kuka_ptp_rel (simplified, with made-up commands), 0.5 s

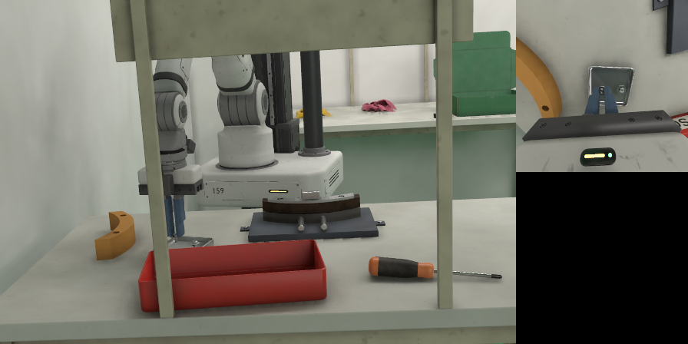R joints -3 36 104 0 41 0, 590 28 891, -1 0 -100, -6 100 0, 9. Torso joints 498. Camera 1737 568 1255, -93 -30 -21, -29 95 -6

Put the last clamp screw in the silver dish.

PTP_REL {A1 0.00, A2 0.96, A3 0.09, A4 0.00, A5 -1.05, A6 -0.01}
GRIP(0.0)
